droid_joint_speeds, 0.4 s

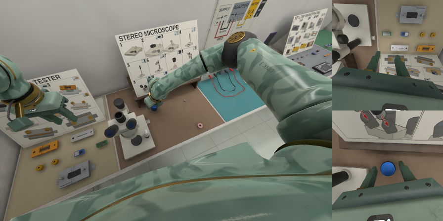R joints 93 15 -124 90 77 -53 83, 514 -52 63, 31 13 -94, 39 -92 0, 60. L joints 92 63 -85 122 123 -111 -89, 406 276 249, 1 0 -100, 7 100 0, 41. Torso joints 337. Base. Camera 132 -19 606, 50 -15 -85, -28 -96 0

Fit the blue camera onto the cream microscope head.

[-0.13, -0.04, -0.01, -0.13, -0.09, 0.06, -0.02, 0.45, 0.00, 0.00, 0.00, 0.00, 0.00, 0.00, 0.00, 0.62, 0.000, 0.000, 0.000, 0.000]
